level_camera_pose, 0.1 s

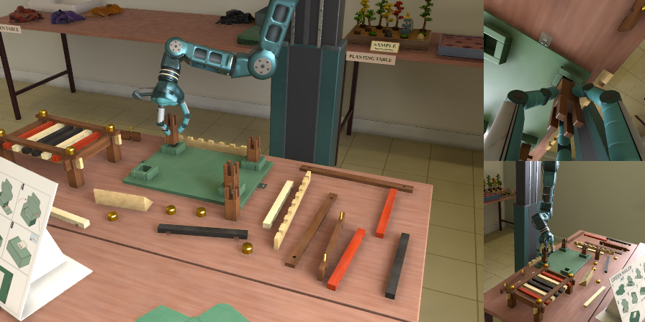R -226 629 1392, 1 100 2, 37 -2 93, 30, tips 0 -20 150, 21 12 151, -22 13 152. Base. Camera 1466, 0 47 88, 100 0 0
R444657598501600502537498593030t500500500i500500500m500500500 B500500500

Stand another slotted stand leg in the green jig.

R443658598502600499539500592015t500503498i486495494m513494494
